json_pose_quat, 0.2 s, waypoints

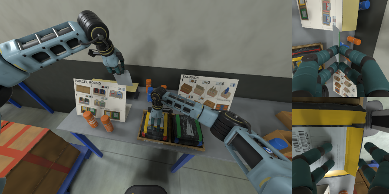R 472 -62 970, -17 2 -99, -97 15 17, 57, tips 19 -22 129, 19 51 131, -19 41 132, -19 -20 129. L 591 137 1283, 49 -8 -87, 86 -14 49, 0, tips 19 3 130, 19 -8 131, -19 -8 131, -19 3 130. Base. Head 0 44. Camera 136 1 1529, 72 0 -70, 0 -100 0
{"right": {"position": [0.472, -0.062, 0.970], "rotation": [0.056, 0.648, -0.757, -0.062], "gripper": 0.057, "thumb": [0.019, -0.022, 0.129], "index": [0.019, 0.051, 0.131], "middle": [-0.019, 0.041, 0.132], "ring": [-0.019, -0.020, 0.129]}, "left": {"position": [0.591, 0.137, 1.283], "rotation": [0.195, 0.736, 0.626, 0.166], "gripper": 0.000, "thumb": [0.019, 0.003, 0.130], "index": [0.019, -0.008, 0.131], "middle": [-0.019, -0.008, 0.131], "ring": [-0.019, 0.003, 0.130]}, "base": [0.000, 0.000, 0.000], "head": [0.001, 0.767]}

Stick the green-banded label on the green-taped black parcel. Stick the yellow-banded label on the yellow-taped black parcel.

{"right": {"position": [0.472, -0.062, 0.973], "rotation": [0.057, 0.648, -0.757, -0.065], "gripper": 0.060, "thumb": [0.019, -0.023, 0.130], "index": [0.019, 0.053, 0.131], "middle": [-0.019, 0.043, 0.132], "ring": [-0.019, -0.021, 0.130]}, "left": {"position": [0.592, 0.137, 1.282], "thumb": [0.019, -0.008, 0.124], "index": [0.019, 0.011, 0.120], "middle": [-0.019, 0.008, 0.123], "ring": [-0.019, -0.015, 0.119]}}
